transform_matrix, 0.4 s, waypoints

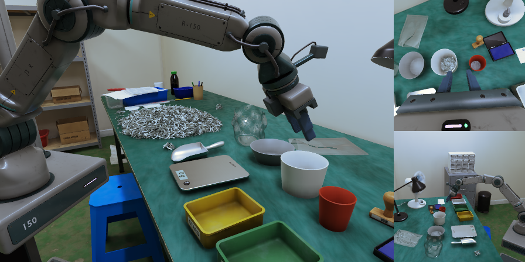R 768 183 208, 40 34 -85, 54 -84 -8, 34. Camera 736 -375 389, -35 88 -32, 93 35 -4
matrix: 0.745 0.537 0.396 0.768 0.425 -0.840 0.338 0.183 0.514 -0.084 -0.853 0.208; gripper: 0.034

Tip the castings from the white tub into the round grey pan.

matrix: 0.532 0.738 0.415 0.820 0.471 -0.666 0.579 0.241 0.704 -0.113 -0.701 0.138
